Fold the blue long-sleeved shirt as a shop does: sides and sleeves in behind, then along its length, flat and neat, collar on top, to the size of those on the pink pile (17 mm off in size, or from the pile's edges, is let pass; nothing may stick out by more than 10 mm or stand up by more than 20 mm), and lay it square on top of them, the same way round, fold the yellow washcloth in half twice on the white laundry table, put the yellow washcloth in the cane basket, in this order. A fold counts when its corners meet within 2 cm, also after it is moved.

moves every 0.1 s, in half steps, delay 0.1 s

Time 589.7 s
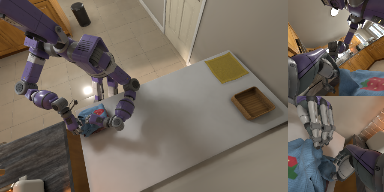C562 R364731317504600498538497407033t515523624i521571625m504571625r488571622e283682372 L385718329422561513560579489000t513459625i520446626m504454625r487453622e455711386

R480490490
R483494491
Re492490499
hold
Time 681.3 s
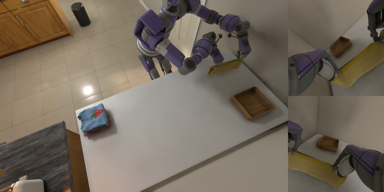C562 R616720429532595497524488404000t514540623i516556625m506545563r490543556e547683398 L657720440511599491477511597000t516460623i516444624m507455562r490457556e617694533

R463496465497506502500e477494470 L466496455496506501500
R463498465497506502500e474498472 L466500455497506502500
R462498466497506502500e474496472 L465498454497506502500
R463500468497506502500e481482469 L467498457497506502500
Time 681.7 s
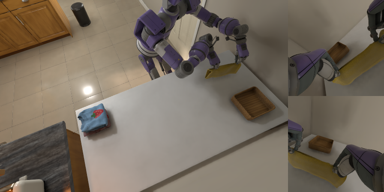C562 R609719422531595494521487403000t514540623i516556625m506545563r490543556e542682392 L651720431509599488480513597000t516460623i516444624m507455562r490457556e617697526

R466500468498508504500e487468470 L468500459497506502500
R469500469498508504500e488466471 L470500460497506502500
R470500470498506504500e487468472 L471498462497506502500
R468500471498506504500e486472475 L469502463500508503500
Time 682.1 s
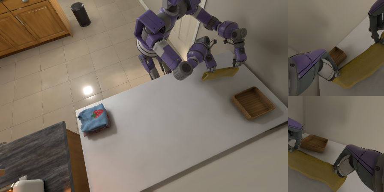C562 R600720415528595490516485402000t514540623i516556625m506545563r490543556e539675385 L643720421506599486485515598000t516460623i516444624m507455562r490457556e616699519

R468498471497508502500e485472477 L471500462497508502500
R468500471498508504500e484476479 L471500462497506502500
R469500473498506504500e481478479 L469500463498506504500
R469500473498506504500e481482479 L469500463498506504500
